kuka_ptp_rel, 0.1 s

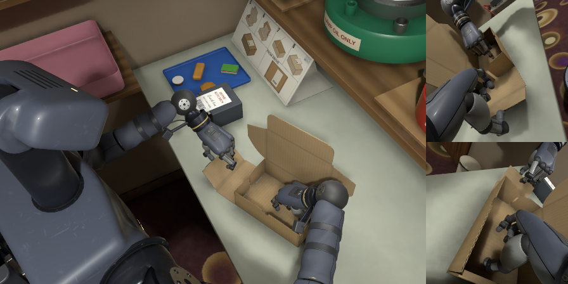R joints 31 22 -38 81 69 -80 -68, 491 -85 16, 1 0 -100, -11 99 0, 39, tips 15 9 124, 15 83 125, 6 44 73, -10 41 65, -21 39 59. L joints 14 25 -15 99 65 -83 -59, 457 156 49, 2 -10 -99, -18 98 -10, 30, tips 17 -16 107, 16 -79 108, 7 -43 74, -10 -40 66, -22 -39 59. Torso joints 755. Base. Camera 42 -448 1064, 35 52 -78, 76 -65 -10

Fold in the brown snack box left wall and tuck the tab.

R: GRIP(46.3)
L: PTP_REL {A1 0.53, A2 -0.48, A3 -0.56, A4 0.53, A5 -0.50, A6 -0.22, A7 1.15}
L: GRIP(26.6)
